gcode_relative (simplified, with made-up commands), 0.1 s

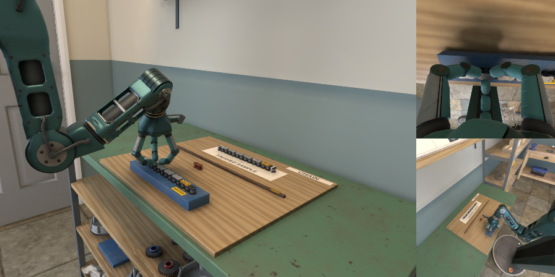R 357 28 54, 0 0 -100, -43 -90 0, 19, tips 0 -18 136, 15 9 136, -16 9 136. Base. Camera -4 -648 368, 60 74 -30, 78 -62 3

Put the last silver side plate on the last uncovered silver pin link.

G91 G1 X0.0 Y0.0 Z0.0 A0.0 B0.0 C0.0 S19.0
M100 (thumb) 0.0 -2.5 1.0
M100 (index) 2.0 0.0 1.0
M100 (middle) -3.0 1.0 0.9
